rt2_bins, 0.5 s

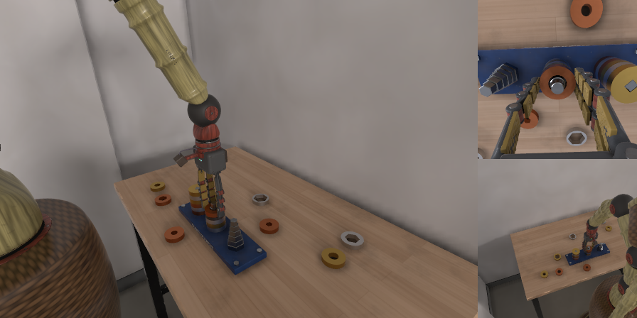R 472 -152 93, -1 0 -100, 31 95 0, 56. Base. Camera 3 -643 533, 70 58 -41, 62 -79 -6

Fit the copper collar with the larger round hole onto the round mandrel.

0 128 129 120 128 128 128 177 128 128 128
